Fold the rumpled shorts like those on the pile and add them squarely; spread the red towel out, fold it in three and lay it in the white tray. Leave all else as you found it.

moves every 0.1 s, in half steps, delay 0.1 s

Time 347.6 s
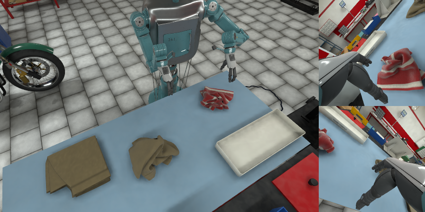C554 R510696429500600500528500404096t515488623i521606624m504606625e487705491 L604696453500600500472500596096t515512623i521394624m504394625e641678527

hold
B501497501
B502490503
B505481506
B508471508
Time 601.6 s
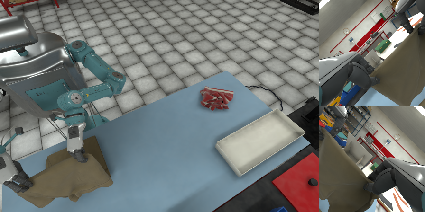C554 R382659283521594473558466426005t517529625i522548625m506548627e302666327 L425659305509594467475534591005t517471625i522451625m507452626e442656401

R496540508 L495540510
R493542510 L495542512
R493540514 L493540514
R491536517498502500500 L493536518498500500500
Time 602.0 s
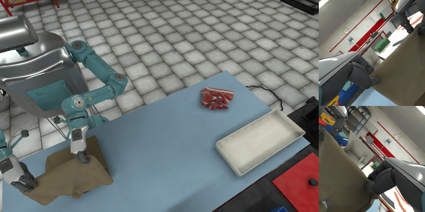C554 R381668285521594473558466426005t517529625i522548625m506548627e298673329 L424668307509594467475534591005t517471625i522451625m507452626e443663404

R489532519498500498500 L491532519
R489530521498500498500 L489530523498500500500e511518521
R487530523498500498500 L486528525496500500500e513518523
R486530527 L486528527
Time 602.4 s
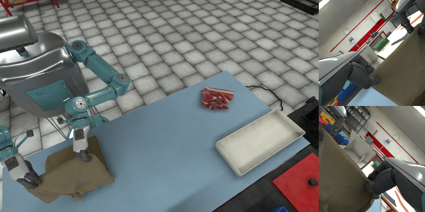C554 R379674288522593471557464426005t517529625i522548625m506548627e295678330 L422674311509593466475536590005t517471625i522451625m507452626e444667408

R484528529498500500500 L486530529498500500500
R484528529498500500500 L486528529498500498500
R484528529498500498500 L486528529498500498500
R484528527498500498500e473520510 L486528527498500500500
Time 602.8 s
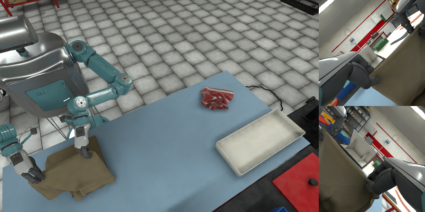C554 R375681295523592470556462427005t517529625i522548625m506548627e289686333 L418681318510592463475538589005t517471625i522451625m507452626e447673414

R486528525498500498500 L486528527498500500500
R486530525498500500500 L486530525498500500500
R486530525498500500500 L488530525498500500500
R486530525498500498500 L488530525498500500500
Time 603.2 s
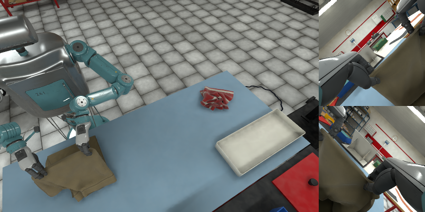C554 R373687301524592468556460427005t517529625i522549625m506548627e284690336 L415687323511592461475540588005t517471625i522451625m507452626e447677418

R486530525498500498500 L488530525498500500500
R486530525 L486530525498500500500
R487530523498500500500 L486528525498500498500
R487530523498500498500 L488528525498500498500
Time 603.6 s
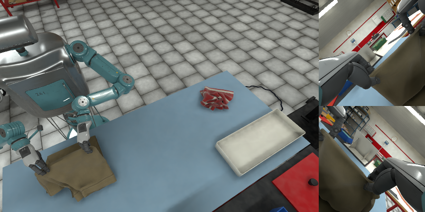C554 R370693305525591467555459428005t517529625i522549625m506548627e280694339 L413693328511591460475541588005t517471625i522451625m507452626e447681422

R486530525498500498500 L488530525498500500500
R489526523 L489528523496500500500
R491524519498500500500 L491524521t502467487
R491520515498500500500 L493520516e503506514
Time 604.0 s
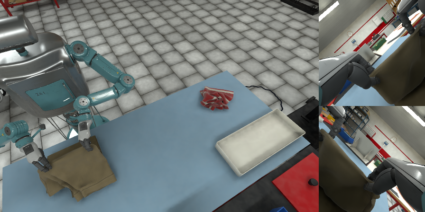C554 R367700311526590466555457428005t517529625i522549625m506548627e275699344 L410700333512590458475544587005t517471625i522451625m507451626e447686427

R493514514 L493514512
R496508506 L496506506
R498504502
hold
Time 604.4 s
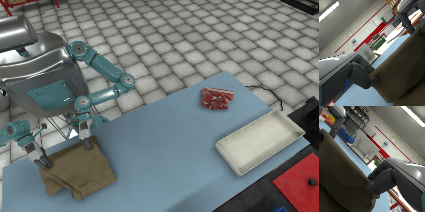C554 R366702312526590465555456429005t517529625i522549625m506548627e274701345 L409702335512590458475544587005t517471625i522451625m507451626e447686428

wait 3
R498506504 L498506506498502500500
R493512510498500498500 L495514510
R491520515 L493520516
R489524517 L489524519
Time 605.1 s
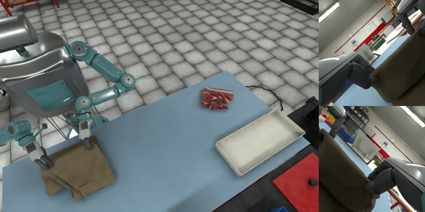C554 R366703314527590465554456429005t517529625i522549625m506549627e273701346 L409703336512590457476544586005t517471625i522451625m507451626e447687430

R487528521 L487530523
R487530523e473508516 L486532525498500500500
R486532525498498498500 L486532525
R486532525 L486532525
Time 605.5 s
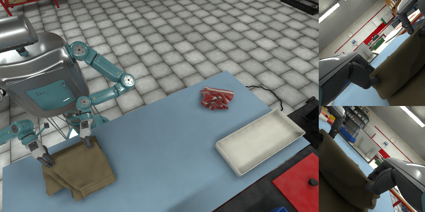C554 R363709318527589465555455429005t517529625i522549625m506549627e268704350 L406710341512589456476545586005t517471625i522451625m507451626e446690434

R484532527 L486532527
R484530527 L486530527498500500500
R486530527 L484530527
R486530527 L486530527e497510520
